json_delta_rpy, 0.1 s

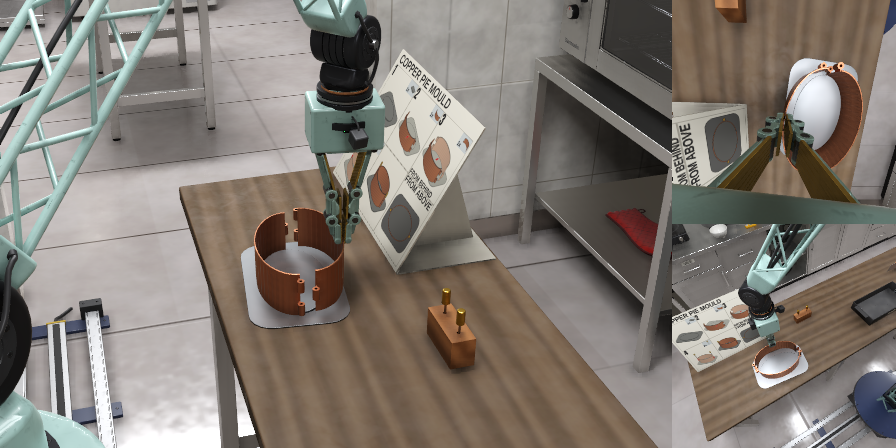R 560 -626 101, 2 1 -100, 22 98 2, 3. Base. Camera -766 -81 908, 81 -33 -49, -38 -93 0

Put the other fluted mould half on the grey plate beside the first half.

{"arm": {"position": {"x": 0.5, "y": 2.9, "z": -1.1}, "grip": 0.00}}
